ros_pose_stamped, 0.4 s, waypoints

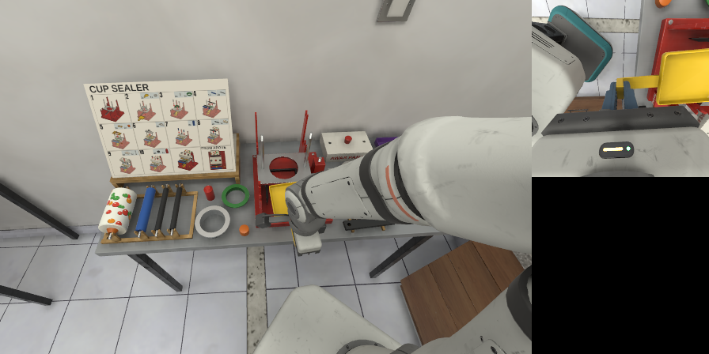R 221 263 151, 6 -1 -100, 71 71 4, 11. Base. Head 36 53. Camera -18 194 736, 48 35 -80, 59 -81 0
pose: {position: {x: 0.2213, y: 0.2629, z: 0.1507}, orientation: {x: 0.383, y: 0.923, z: 0.010, w: 0.030}}
gripper: {position: 0.0108}
base: {forward: 0.0000, left: 0.0000, turn_left: 0.000}
head: {pan: 0.633, tilt: 0.933}

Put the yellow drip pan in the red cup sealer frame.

pose: {position: {x: 0.2246, y: 0.2804, z: 0.0574}, orientation: {x: 0.425, y: 0.905, z: 0.004, w: 0.002}}
gripper: {position: 0.0000}
base: {forward: -0.0003, left: 0.0000, turn_left: 0.001}
